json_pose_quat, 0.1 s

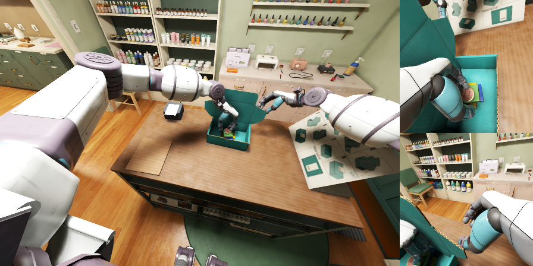R 795 -176 177, -9 61 -79, 99 16 1, 36, tips 21 30 153, 30 86 154, 6 86 154. L 683 5 81, -23 7 -97, -48 86 18, 44, tips 22 -25 153, 29 -91 155, 6 -88 154. Base. Head 14 49. Camera 111 20 660, 64 16 -75, 25 -97 0
{"right": {"position": [0.795, -0.176, 0.177], "rotation": [0.242, -0.611, -0.722, -0.215], "gripper": 0.036, "thumb": [0.021, 0.030, 0.153], "index": [0.030, 0.086, 0.154], "middle": [0.006, 0.086, 0.154]}, "left": {"position": [0.683, 0.005, 0.081], "rotation": [0.104, 0.259, -0.958, -0.066], "gripper": 0.044, "thumb": [0.022, -0.025, 0.153], "index": [0.029, -0.091, 0.155], "middle": [0.006, -0.088, 0.154]}, "base": [0.000, 0.000, 0.000], "head": [0.251, 0.848]}

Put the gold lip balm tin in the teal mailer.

{"right": {"position": [0.768, -0.171, 0.177], "rotation": [0.239, -0.607, -0.725, -0.221], "thumb": [0.022, 0.030, 0.153], "index": [0.030, 0.085, 0.155], "middle": [0.006, 0.087, 0.154]}, "left": {"position": [0.683, 0.006, 0.073], "rotation": [0.110, 0.258, -0.957, -0.072], "gripper": 0.051, "middle": [0.006, -0.103, 0.158]}, "head": [0.249, 0.846]}
